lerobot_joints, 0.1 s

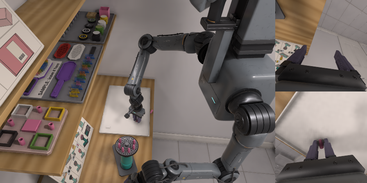R joints 69 41 -120 94 -54 -18 -88, 355 -281 19, -8 -10 -99, 78 -63 0, 24. L joints -5 0 6 120 5 -86 -10, 478 301 204, 47 6 -88, -2 100 6, 94. Torso joints 723. Base. Camera 515 698 1175, -11 -73 -67, -99 12 4
{"right_j1.pos": 68.9, "right_j2.pos": 41.1, "right_j3.pos": -119.9, "right_j4.pos": 94.2, "right_j5.pos": -54.4, "right_j6.pos": -18.5, "right_j7.pos": -88.3, "right_grip.pos": 25, "left_j1.pos": -5.2, "left_j2.pos": 0.0, "left_j3.pos": 5.7, "left_j4.pos": 119.7, "left_j5.pos": 4.6, "left_j6.pos": -85.9, "left_j7.pos": -10.1, "left_grip.pos": 100, "t1.pos": 723.1, "forward.pos": 0.0, "left.pos": 0.0, "turn_left.pos": 0.0}

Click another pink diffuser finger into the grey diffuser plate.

{"right_j1.pos": 68.9, "right_j2.pos": 41.1, "right_j3.pos": -119.9, "right_j4.pos": 94.2, "right_j5.pos": -54.4, "right_j6.pos": -18.5, "right_j7.pos": -88.3, "right_grip.pos": 0, "left_j1.pos": -5.2, "left_j2.pos": 0.0, "left_j3.pos": 5.7, "left_j4.pos": 119.7, "left_j5.pos": 4.5, "left_j6.pos": -85.9, "left_j7.pos": -10.1, "left_grip.pos": 100, "t1.pos": 723.1, "forward.pos": 0.0, "left.pos": -0.1, "turn_left.pos": 0.0}
